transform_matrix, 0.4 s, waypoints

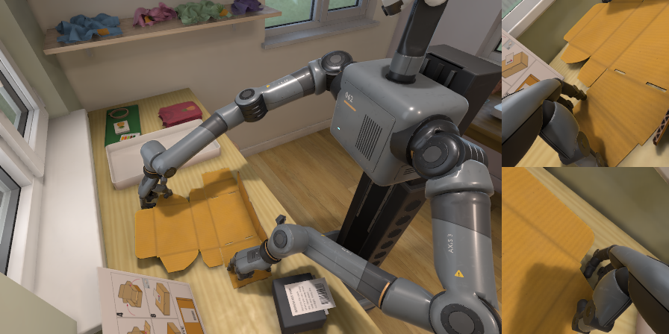R 734 -202 33, -32 -7 -94, 95 3 -33, 21, tips 17 20 108, 26 72 109, 6 44 75, -13 40 67. L 488 140 13, 1 -1 -100, -98 20 -1, 72, tips 16 13 121, 29 -106 123, 6 -44 75, -13 -40 67. Base. Camera 565 489 783, -19 -70 -69, -96 28 -2
right matrix: -0.052 0.945 -0.323 0.734 0.997 0.031 -0.071 -0.202 -0.057 -0.325 -0.944 0.033; gripper: 0.021; thumb: 0.017 0.020 0.108; index: 0.026 0.072 0.109; middle: 0.006 0.044 0.075; ring: -0.013 0.040 0.067
left matrix: -0.201 -0.979 0.006 0.488 -0.979 0.201 -0.008 0.140 0.007 -0.007 -1.000 0.013; gripper: 0.072; thumb: 0.016 0.013 0.121; index: 0.029 -0.106 0.123; middle: 0.006 -0.044 0.075; ring: -0.013 -0.040 0.067
base: 0.000 0.000 0.000

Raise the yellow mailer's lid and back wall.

right matrix: -0.057 0.965 -0.255 0.707 0.997 0.041 -0.067 -0.203 -0.055 -0.258 -0.965 0.061; thumb: 0.017 0.021 0.108
left matrix: -0.197 -0.980 0.003 0.488 -0.980 0.197 -0.005 0.141 0.004 -0.004 -1.000 -0.001; gripper: 0.068; thumb: 0.020 0.008 0.122; index: 0.030 -0.111 0.122; ring: -0.013 -0.040 0.068
